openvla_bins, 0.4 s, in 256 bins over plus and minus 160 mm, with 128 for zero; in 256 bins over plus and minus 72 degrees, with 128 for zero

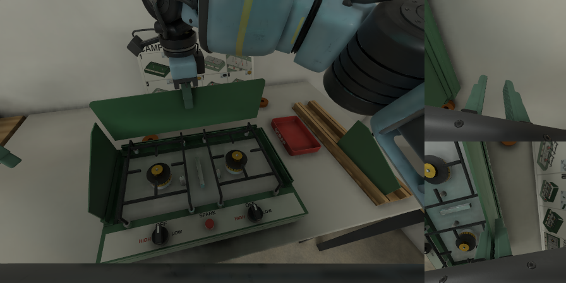R -60 -99 412, 2 64 76, -21 -74 63, 2. L -409 34 318, 1 65 76, -98 -16 14, 26. Base. Head 0 49. Camera 1319, 0 -65 -76

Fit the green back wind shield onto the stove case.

127 136 139 128 128 128 0 128 128 128 128 128 128 61 128 128 128 128 128
